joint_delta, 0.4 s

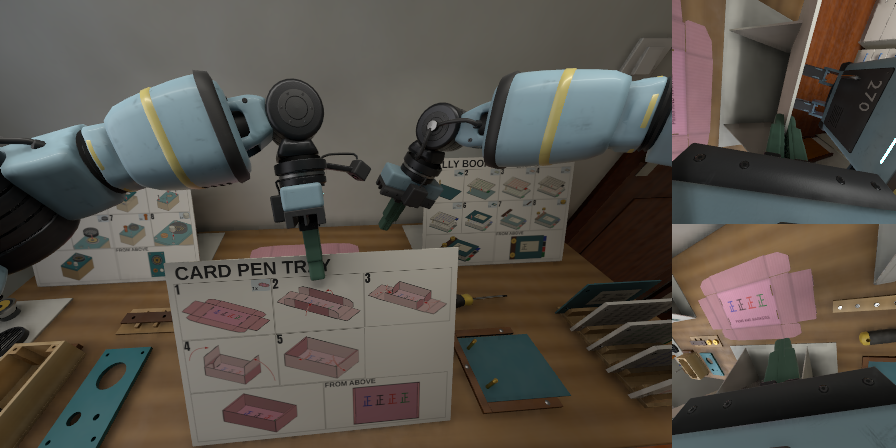R joints 150 27 -126 81 -43 63 -146, 588 -132 977, 0 34 -94, 1 -94 -34, 0. L joints 131 15 -88 83 131 -100 -14, 427 12 1027, -50 -11 -86, -86 -2 50, 3. Torso joints 369. Base. Camera 214 -5 1282, 78 -4 -63, -5 -100 0

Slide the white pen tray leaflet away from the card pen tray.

R502500501500500502500501 L525512501595533551567497 T499 B500500500
